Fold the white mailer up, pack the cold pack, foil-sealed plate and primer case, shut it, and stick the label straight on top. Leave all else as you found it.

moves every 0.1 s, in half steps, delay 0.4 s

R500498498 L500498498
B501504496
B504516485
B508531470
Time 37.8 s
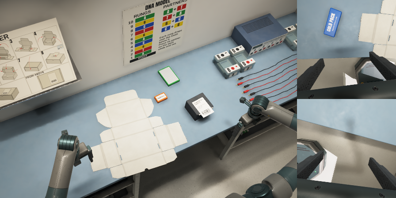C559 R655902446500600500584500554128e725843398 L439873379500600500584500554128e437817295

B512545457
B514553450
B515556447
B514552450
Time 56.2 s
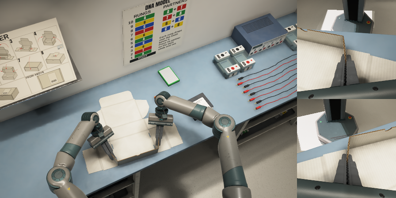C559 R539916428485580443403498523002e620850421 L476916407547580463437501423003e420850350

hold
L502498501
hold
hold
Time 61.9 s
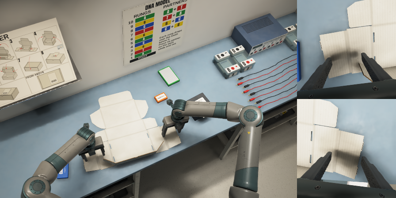C559 R556915445493600498594507532084e635818416 L452915409506600503594493533084e410822335

R446466577 L496466594
R421478583e392520522 L511478615
R401496577e373528520 L529496623
R389512561e362536517 L547512618
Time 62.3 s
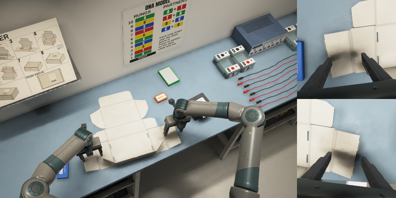C559 R558913448493600498594507532084e635818416 L449913411507600503594493533084e410822335

R394526538 L560526595
R405532517 L564532571
R436526501 L549526540
L529512520
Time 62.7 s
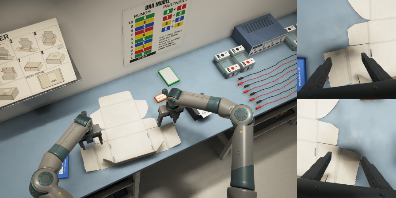C559 R545910461494600497594507532084e617821419 L451910429507600502594493533084e422824350

Le516504515
hold
L501498498
hold
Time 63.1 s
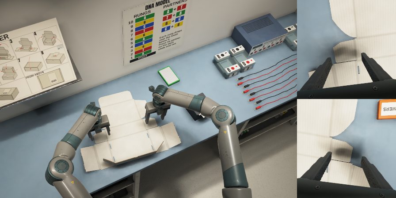C559 R532915465494600497594507533084e605825420 L459915440507600502594493533084e430828359

hold
hold
R493502496500502500500 L487500499500502500500
R486506493500504500500 L475506500500504500500
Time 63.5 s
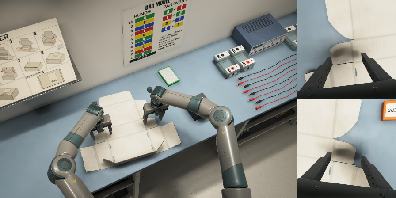C559 R530915465494600498594507532084e604826420 L461915441506600503594493533084e431827360

R484522494 L476522502
R488534495 L488536501
R495540497 L498540500500502500500
R499536496 L506534501
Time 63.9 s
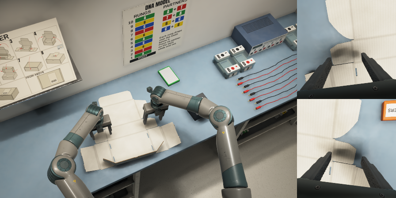C559 R530915465493600498594507532084e604826420 L460915441506600503594493532084e431828360

R490522494e477514499 L515520501
R481508490e471510499 L521508503
R481502490 L521500503
R486496491 L515496503
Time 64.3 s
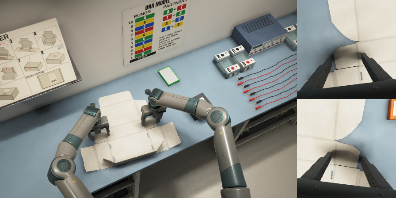C559 R528922464494600498595507531084e601830421 L457922442507600502595493530084e431832360

R491484496 L511482502
R490468494 L511468504
R486454493 L517454502e509480504
R481448488 L523448503e514474507
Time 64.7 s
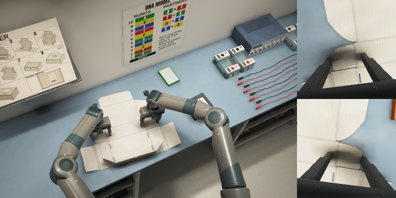C559 R526922463495600498595506531085e599830420 L459922442505600502595494530085e432833361

R474450488499500506500 L530448505503500495500
R470452485498500509500 L535450508504500491500
R463454484495500514500 L540454511505500486500
R461458483494500516500 L542460511504500483500
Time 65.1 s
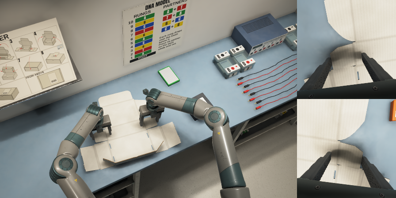C559 R525917463495600498595505531085e598827420 L460917442505600502595494531085e433829361

R468472485494500516500 L535472508505502485500
R477486489 L526486506
R495504495499500504500 L508504500501500496500
R510520500501500498500e492510502 L493520496499500502500
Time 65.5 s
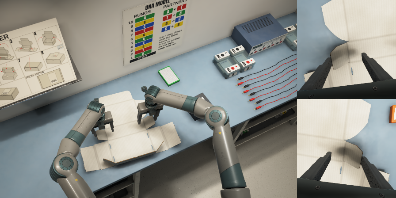C559 R521909462491600497595510530085e598824419 L464909444509599504595490531085e433826361

R521534503502500491500e487508499 L482534492498500509500
R524542505502500489500e485516499 L479542491496500509500
R519538502 L484540492498500507500
R513532501 L490530494
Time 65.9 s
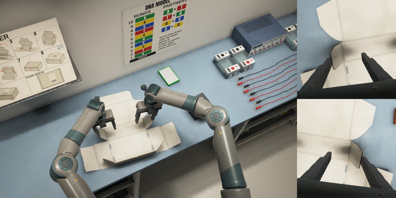C559 R519907461489599497595512530084e598824419 L466907444511599504594488530085e433826361

R510518500500500502500 L493518496
R510508500 L493508496
R512500499 L490500494
R516494500 L488496493
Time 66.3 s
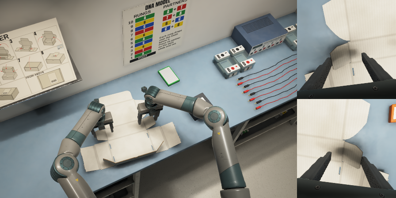C559 R523913463495600498595506530085e597825419 L462913443505600502595495531085e434827362

L490492492
R510494500
L499496496
hold
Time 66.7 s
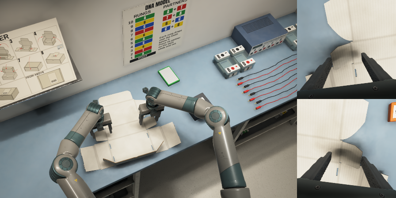C559 R525914463494600498595506530084e600825420 L460914442506600502595493531084e432828360

hold
L500498498
R511502504495500514472 L489502496505500485472e483514488
R529506511485500541500 L470506493513500460500
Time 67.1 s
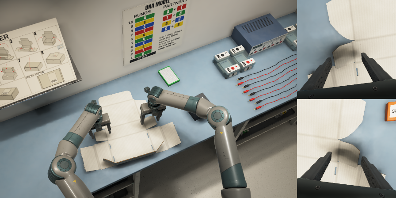C559 R526914463493600498595507530084e601825420 L459914442507600502595493531084e431828360

R537512518477500565500 L461512493522500435500
R525514517474500580500e647608506 L473512498526500422500
R502508510477500575500e609608501 L493508506525500426500
R482498500483502560500e563588497 L515498511521500442500
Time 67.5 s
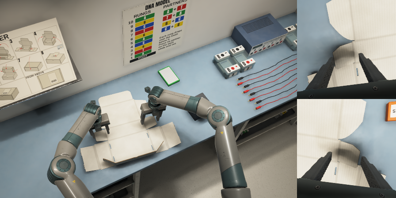C559 R527914464490599497595510530066e601825420 L458914442510599503595489530057e431828359

R469492491486498536500 L529494511511502460500
R466496486486494518500 L539496509499506478500
R470500485487492505482 L536502506491508488482
R479506489490494500500 L526504504
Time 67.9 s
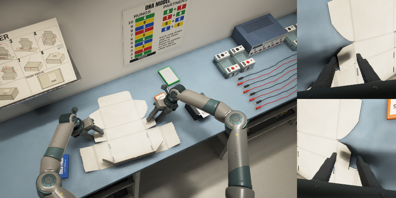C559 R529916466449584483580554526056e626843421 L455916442552584516580446526056e416846347

R490502494496496499460 L513504501496504499460
R497500495498498499462 L506500499500500500462
R499496496500500500500
hold
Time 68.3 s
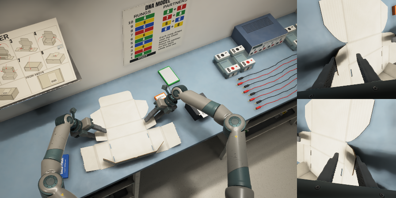C559 R524916464443579476575562524038e622848421 L460916444561578513575438524038e420850350

hold
R501500498
R503498497507500504500 L501498496508502500500
R504494493518498514500 L502494493523502501500
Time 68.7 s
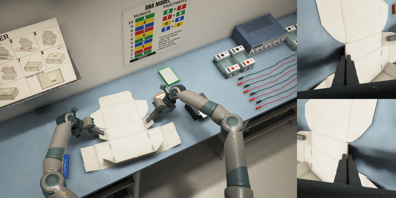C559 R523916464444579474575562524002e621848421 L461916444561578512575438524002e420850351

R507488488530492524500 L501490487539506499500
R510484483538486532500 L503486479549512499500e441518424
R511484479545478534500e588524481 L502486475558522501500
R514484474549468533500 L503486470561532504500
R516486472555458530500 L505486468562544508500
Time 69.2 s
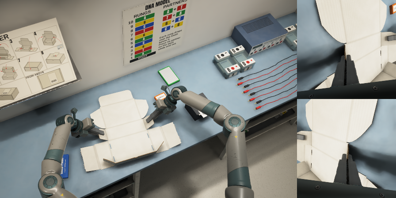C559 R524916464439577480571564529002e628849421 L461916443562576519574436518002e415851346

R517490469557448525500 L504492466561552514500
R520498473562440520500 L502500467563560522500
R521504474568432517500 L500504467566568527500
R522508478573424513500e504542491 L497508470568574533500
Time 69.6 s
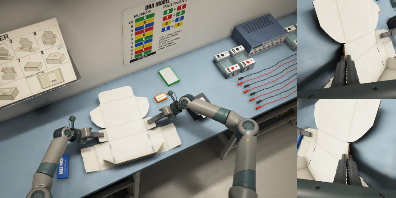C559 R525914461427568490556567549004e640852418 L461914440565568534574433492004e408854335

R521510485578418510500e489536496 L492512473569582539500
R519510491582410509500e468528506 L489512480572590542500
R512512499584404509500e449524512 L491514490575596546500
R504508501586400508500e438516517 L498508499575600546500
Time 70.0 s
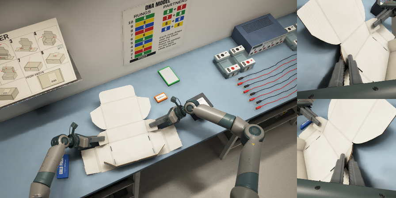C559 R527913457421561490528550582012e649860414 L462913436570561538571450449012e404861326

R498502500590402507500e439502519 L503502503575598548500
R495496497591408503500 L507496502574592552500
R492492494592416498500 L512492499573582557500e511476530
R491492490593430494500 L516492496572570561500
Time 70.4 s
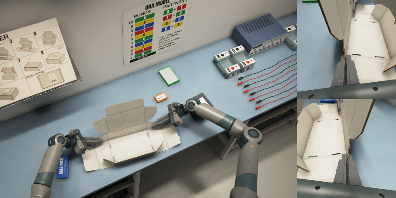C559 R530915456423561481482508598003e648866413 L460915433573561529542493410003e406866327

R492492485597442491500 L517492492573558565500
R493492481595458494500e536468496 L516494488573544563500
R495496481590470497500 L515496486569530555500
R498498482572482501500 L511498487560518543500
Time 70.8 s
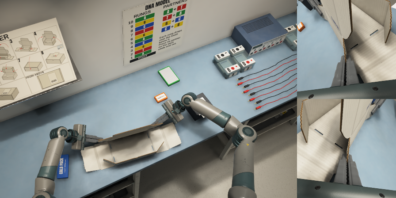C559 R530915456434572478434459563002e641864416 L461915434566572521483542411002e409864334

R498498484550490502500 L510500489542510529500
R498500492519496502500 L505500495517504510500
R499498502486504501500 L500500502490496492500e509498519
R500500510453516503500 L496502509464484472500
